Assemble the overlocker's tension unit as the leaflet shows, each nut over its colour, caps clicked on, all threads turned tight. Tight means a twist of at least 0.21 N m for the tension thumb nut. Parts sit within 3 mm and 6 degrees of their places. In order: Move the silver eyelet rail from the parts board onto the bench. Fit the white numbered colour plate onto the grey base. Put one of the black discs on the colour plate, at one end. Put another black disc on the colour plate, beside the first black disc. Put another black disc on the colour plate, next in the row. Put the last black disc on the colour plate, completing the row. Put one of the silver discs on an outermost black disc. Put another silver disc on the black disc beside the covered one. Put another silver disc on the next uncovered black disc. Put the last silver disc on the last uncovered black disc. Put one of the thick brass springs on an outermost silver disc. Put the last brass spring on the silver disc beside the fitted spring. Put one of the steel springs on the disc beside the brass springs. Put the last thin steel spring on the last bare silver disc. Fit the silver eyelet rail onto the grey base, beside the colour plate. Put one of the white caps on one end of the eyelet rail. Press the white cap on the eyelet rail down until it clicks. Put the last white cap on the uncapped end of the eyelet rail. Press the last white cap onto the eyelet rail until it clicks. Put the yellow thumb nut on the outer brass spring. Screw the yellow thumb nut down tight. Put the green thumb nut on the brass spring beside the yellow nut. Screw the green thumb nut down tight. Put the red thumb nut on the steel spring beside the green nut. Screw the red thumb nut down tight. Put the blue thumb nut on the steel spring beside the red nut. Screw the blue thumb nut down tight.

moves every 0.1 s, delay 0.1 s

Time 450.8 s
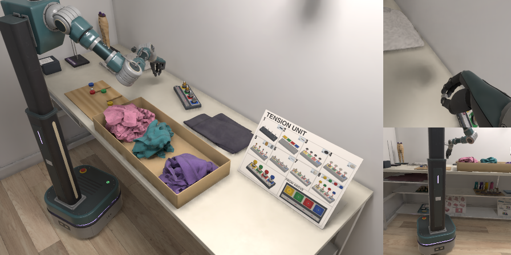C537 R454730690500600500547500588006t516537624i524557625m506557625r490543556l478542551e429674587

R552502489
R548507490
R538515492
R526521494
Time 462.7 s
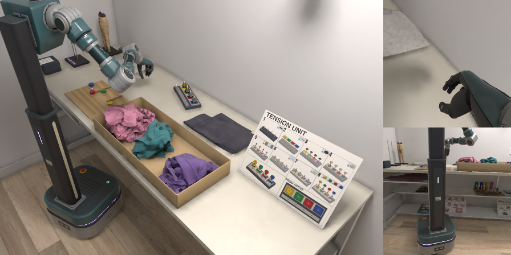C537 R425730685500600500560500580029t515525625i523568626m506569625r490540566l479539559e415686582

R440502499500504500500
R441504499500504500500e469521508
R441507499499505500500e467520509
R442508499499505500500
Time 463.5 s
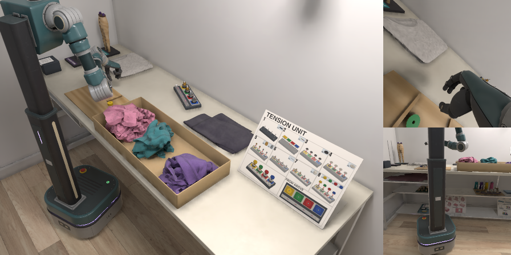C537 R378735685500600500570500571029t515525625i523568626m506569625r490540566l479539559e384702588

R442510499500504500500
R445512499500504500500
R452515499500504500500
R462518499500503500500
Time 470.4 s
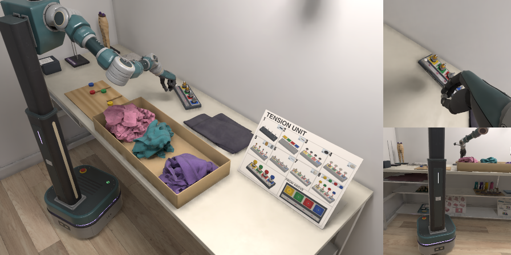C537 R474731643500600500586500550005t515536624i525557625m506556625r490542556l478541551e427655556

R549504484500502500500i497489496r499501500
R541511486500502500500
R529519489
R516522493500501499500
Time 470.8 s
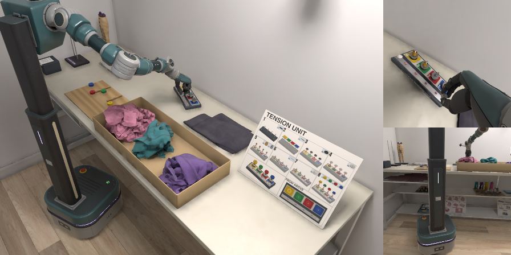C537 R493734637499600500587501549005t515536624i524557625m506556625r490543556l478541551e431654560

R506519497
R500512499
hold
hold
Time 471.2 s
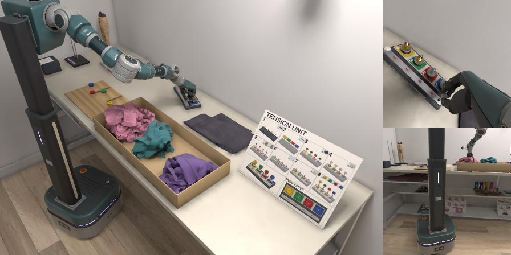C537 R496741636500600500588500548005t515536624i524557625m506556625r489543556l478541551e430658562

R499499500
hold
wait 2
R498499499
R497498499
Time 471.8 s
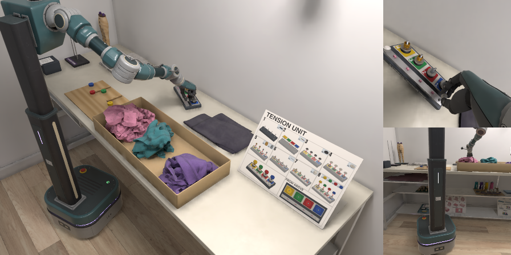C537 R496741636500600500588500548005t515536624i524557625m506556625r489543556l478541551e430659562

hold
hold
hold
R498500499
R498502499
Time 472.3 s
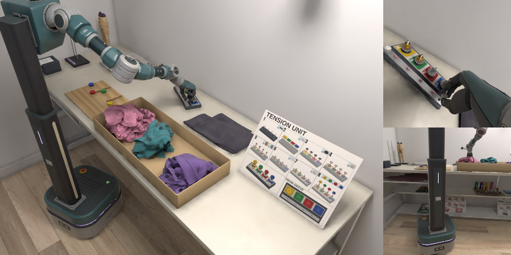C537 R495741636500600500588500548005t515536624i524557625m506556625r489543556l478541551e430658562

R497503499
R497503499
R497503499
R498503499
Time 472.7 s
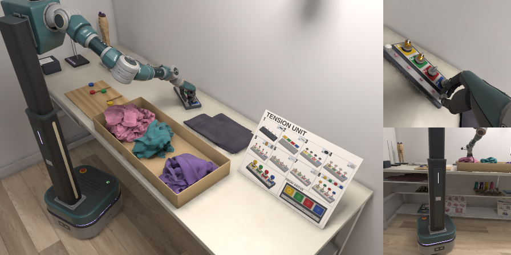C537 R495743636500600500588500548005t515536624i524557625m506556625r489543556l478541551e429659562

R498502500
R498502500
R498502500
R498502500
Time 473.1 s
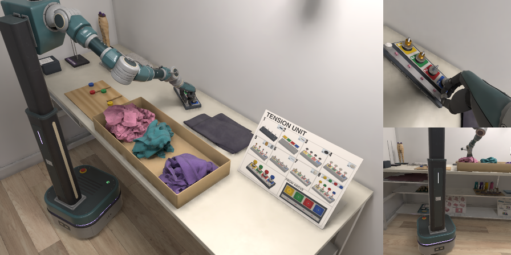C537 R495744636500600500588500548005t515536624i524557625m506556625r489543556l478541551e429660562

R499502499
R499503499
hold
R498501500
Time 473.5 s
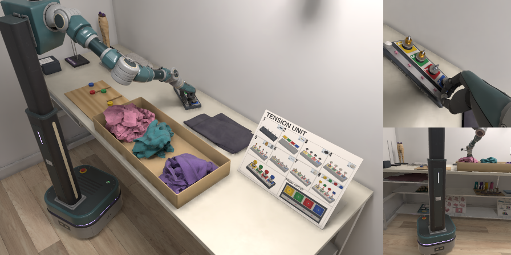C537 R495745636500600500588500548005t515536624i524557625m506556625r489543556l478541551e428661563

hold
hold
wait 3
R498500500
R498502500
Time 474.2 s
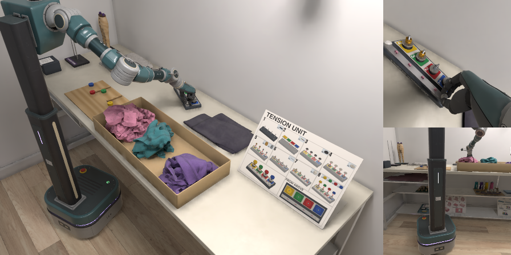C537 R495746636500600500588500548005t515536624i524557625m506556625r489543556l478541551e428661563

R498504500
R499505500
R499505500
R498507499
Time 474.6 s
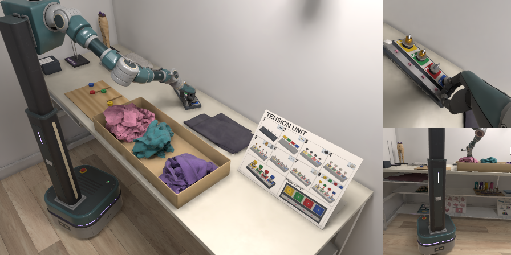C537 R495747636500600500588500548005t514536624i524556625m506556625r489543556l478541551e428663564

R498507499
R498507499
hold
hold
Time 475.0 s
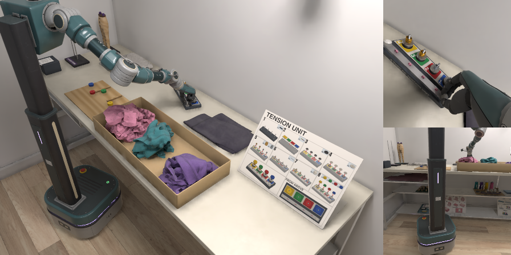C537 R495747636501600501588499548005t514535624i524555625m506555625r489543556l478541551e428663564

R498502499t501511497i499496499m500496499
R498499500t500501500i500501500m500501500
R499498500t500499500
R499498500t500499500i500501500m500502500
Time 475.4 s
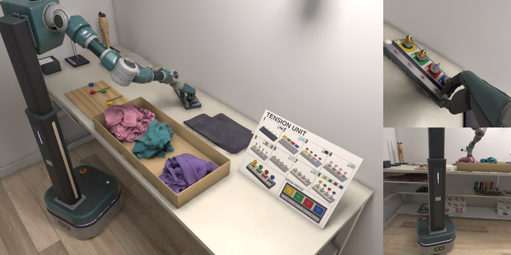C537 R495747636500600500588500548007t514534625i524556625m506556625r489543556l478541551e428662564

Rt500499500i500502500m500502500
R498497500t500498500i500503500m500503500
Rt501492499i500510500m500510500r500498503l500500502
Rt501492499m500510500r501497504l500499503
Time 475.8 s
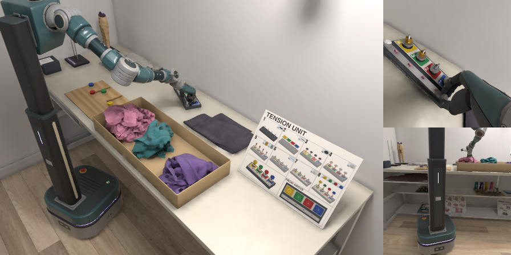C537 R495746636500600500588500548013t514531625i524559625m506559625r489543556l478541551e428662563

Rt501495499r500498506l501497504
Rt500499500i499503500r500500504l501498505
Rr500500503l500500503
R499495500r500500502l500500503
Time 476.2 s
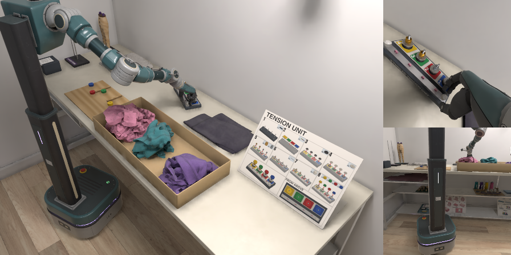C537 R495746636500600500588500548028t515525624i524568625m506568625r490541562l478539556e428662563

R498491500r500500502
R498488500r500500502l501500502
R498489500r500500502
R499492500
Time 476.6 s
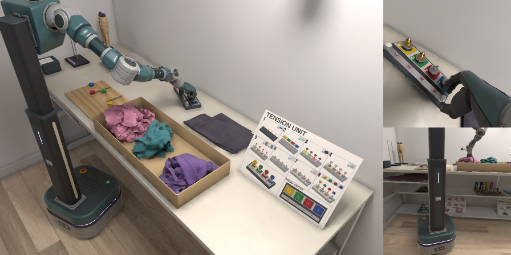C537 R495743636500600500588500548028t515526624i523568625m506568625r490540565l478539559e429659562

Rl500500501
hold
Rt500502500i500498500m500498500
Rt500505500i500496500m500496500
Ri500496500
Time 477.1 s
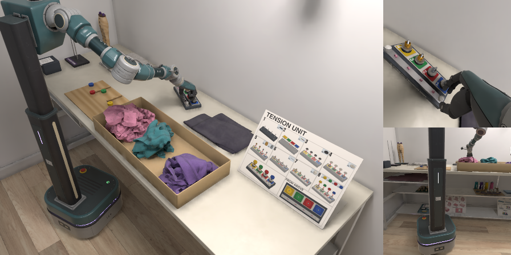C537 R495742636500600500588500548026t515527624i523567625m506567625r490540566l478539560e429659562

Rt500504500i500496500m500496500
Rt500504500i500496500m500496500
Ri500496500m500496500
Rt500504500i500495500m500496500
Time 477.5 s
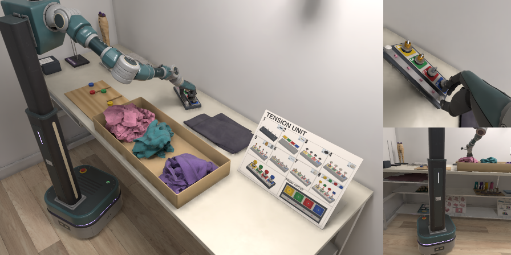C537 R495742636500600500588500548015t515532624i523562625m506562625r490540566l478539560e429659562

Rt500504500i500495500m500496500
Rt500504500i500495500m500496500
Rt500504500i500495500m500496500
Rt500504500i500495500m500496500
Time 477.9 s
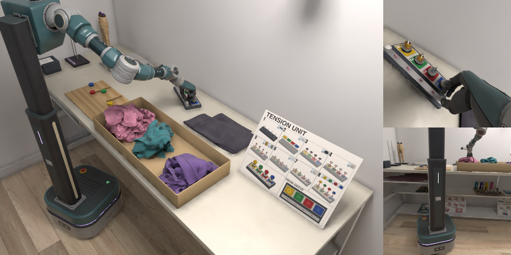C537 R495742636500600500588500548005t515537624i524556625m506557625r490540566l478539560e429659562

Rt500504500i500495500m500496500
Rt500504500m500496500
Rt500503499i500498499m500499499
Rt501514495i498492497m500494497r500500498l501500498
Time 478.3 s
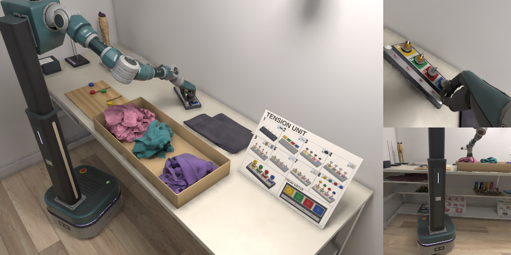C537 R495742636500600500588500548000t515541625i524551626m506552625r490540566l478539560e429659562

Rt503526488i496487494m499489494r500500497l501500497
Rt504528486i496486493m499487493
Rt503518492i498490496m500492496r500500497l501500497
R498501499t502508497i500494498m501497499r500500497
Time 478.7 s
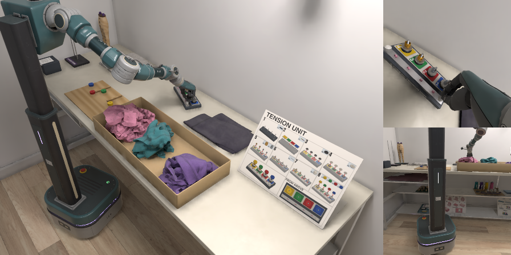C537 R495742636500600500588500548000t514546623i523550625m505549623r490540563l479539557e429659562

R498503499t500499500i500499500m500502501l500500498
R498505500r500500497l500500498
R499505500t500500499r500501498l500501498
R499505500l500501499
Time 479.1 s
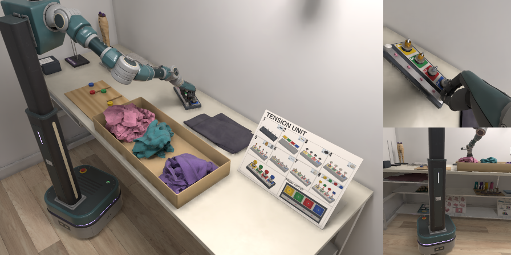C537 R495743636500600500588500548000t515543623i524551626m505552624r490540560l479539554e429660563

R498505499t501507497i499496498m500498499r500501501l500501500
R498507499t501511496i499494497m500496498l500500501
R498508499t501505499i499497499m500499500
R498508499t501506499i499497499m501498500r500500502l500499502
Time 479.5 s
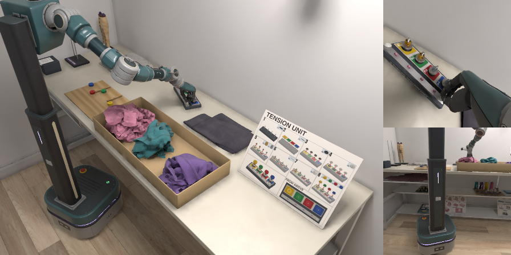C537 R495744636500600500588499548000t515543623i524549625m505551624r490541560l478540554e429661563

hold
R500501501500500500500
R499501501
hold
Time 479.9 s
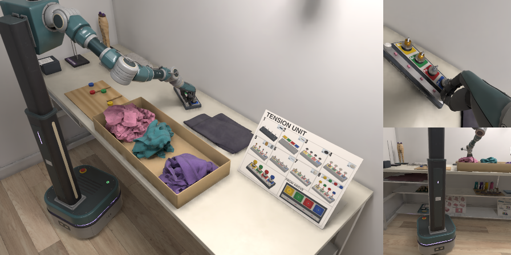C537 R495744636500600500588499548000t515542624i524550625m506550624r490541562l478540556e429661563

Rr500500501l501500501
hold
hold
R499499500
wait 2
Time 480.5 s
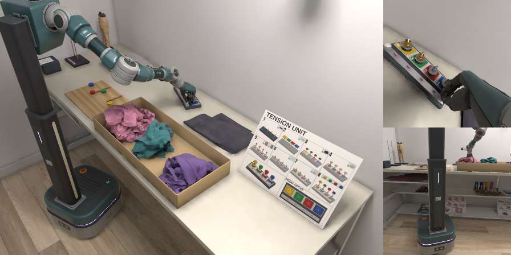C537 R496744636500600500588499548000t515543624i524550625m506550624r490541563l479540557e429661563

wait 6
Rt501504498i499498499m500500499
R498501499t500497500i500504501m500506501r500499501l500500501
R497501499t500489501i500510501m500513501r500500502l500500502
Rt500485501i500511500m500513501r500499503
Rt500485501i500512500m500510500l500500502
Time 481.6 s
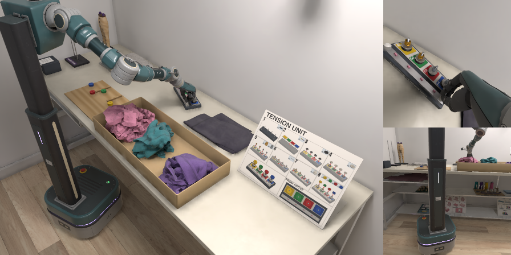C537 R495744636500600500588499548005t515537624i524556626m506559625r490541564l479539558e428661563

Rt500492500i500509500
Rt500498500i500505500
hold
hold
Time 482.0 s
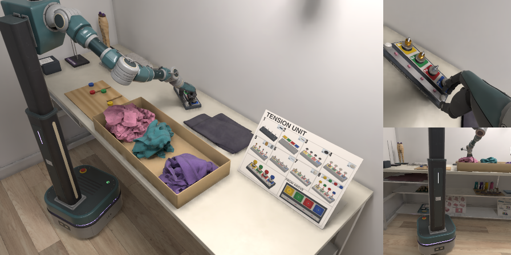C537 R495744636500600500588499548024t515527624i524566625m506566625r490540566l479539560e428661563

hold
R499495500
R499485500
R499476500
R498472500500500501500
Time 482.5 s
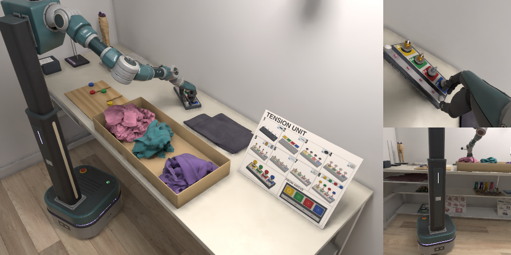C537 R495739636501600501588499548024t515527624i524566625m506566625r490540566l479539560e430657561

R498477499
R498487500
hold
hold
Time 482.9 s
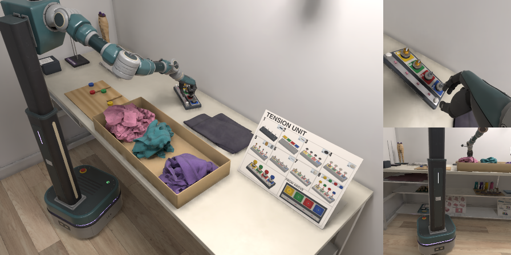C537 R495733636500600500588500548024t515527624i524566625m506566625r490540566l479539560e431652559

hold
Rt500499500i500502500
Rt500492501i499511502m499492495
Rt499478502i497524502m499482479
Rt500468500i496532499m499479463
Rt501471498i494527497m499486462
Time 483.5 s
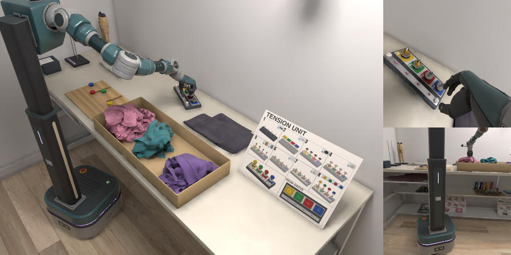C537 R495733636500600500588500548039t514514626i522583628m506552611r490540566l479539560e431652560

Rt501480496i494517496m500495474
Ri495507498m501500487
Rm501500493
Rm501500496
